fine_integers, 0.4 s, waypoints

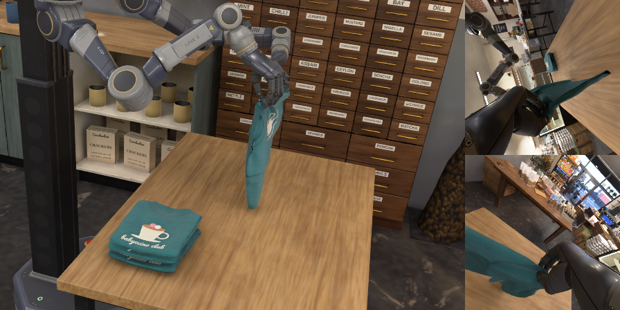R 645 -152 1144, 2 0 -100, 100 2 2, 2, tips 16 42 121, 20 59 125, 4 59 124, -13 55 122, -28 56 109. L 643 199 1066, 69 -56 -46, 63 78 0, 0, tips 17 -44 122, 22 -59 126, 4 -53 123, -12 -52 122, -27 -53 109. Base. Camera 884 -1492 1642, -20 87 -44, 96 27 9
64485,-15191,114414,21920,22341,250,178,1571,4221,12147,2013,5922,12468,387,5876,12447,-1276,5504,12190,-2789,5642,10940,64314,19938,106647,6958,19584,-4207,0,1697,-4442,12207,2177,-5916,12598,374,-5279,12333,-1229,-5155,12178,-2749,-5336,10899,0,0,0

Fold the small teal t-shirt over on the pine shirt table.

63567,-15221,112765,21930,22337,252,0,1703,5613,11543,1989,4822,12071,459,5483,12298,-1273,5547,12178,-2781,5638,10941,63761,19934,104930,6985,19576,-4202,0,1764,-5861,11544,2009,-4547,12085,433,-5144,12228,-1230,-5186,12179,-2708,-5409,10898,3,-25,3
